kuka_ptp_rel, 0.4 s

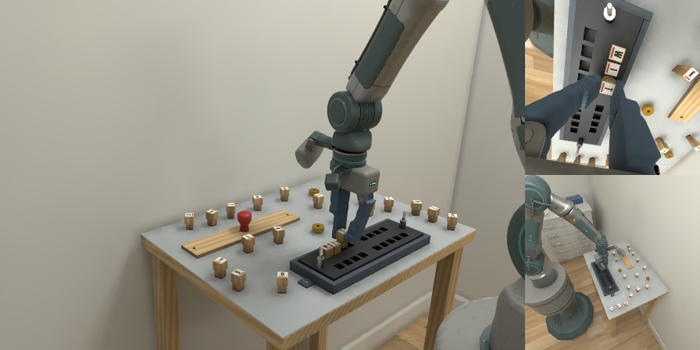R joints 18 22 125 1 31 78, 443 -136 54, 3 0 -100, 99 -12 3, 19. Torso joints 109. Camera -35 643 494, 63 -70 -34, -74 -67 2

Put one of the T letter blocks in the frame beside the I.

PTP_REL {A1 -0.06, A2 1.01, A3 0.23, A4 0.02, A5 -1.23, A6 0.03}
GRIP(0.0)
